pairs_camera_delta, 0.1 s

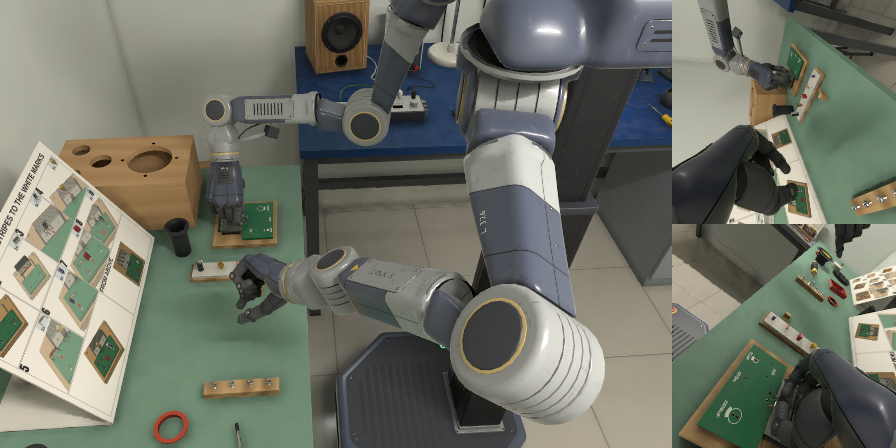R -212 -9 1211, 1 69 72, 6 72 -69, 1, tips 18 34 107, 19 55 108, 6 45 63, -10 42 56, -22 42 51. L -145 134 876, -67 64 38, 24 66 -71, 4, tips 15 -33 125, 16 -60 125, 6 -44 74, -10 -40 66, -21 -39 59. Base. Camera 855, 1 -72 -69

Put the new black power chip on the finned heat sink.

R: position x=+0 y=+1 z=+1 grip=-1 thumb thumb_x=+1 thumb_y=+7 thumb_z=-3 index index_x=+1 index_y=-6 index_z=-3 middle middle_x=+0 middle_y=+0 middle_z=+0 ring ring_x=+0 ring_y=+0 ring_z=+0 little little_x=+1 little_y=-1 little_z=+1 | L: position x=+0 y=+0 z=+0 grip=-1 thumb thumb_x=+0 thumb_y=+1 thumb_z=-1 index index_x=-1 index_y=+0 index_z=+0 middle middle_x=+0 middle_y=+0 middle_z=-1 ring ring_x=+0 ring_y=+0 ring_z=+0 little little_x=+0 little_y=+0 little_z=-1 | base forward=+0 left=+0 turn_left=+0.0
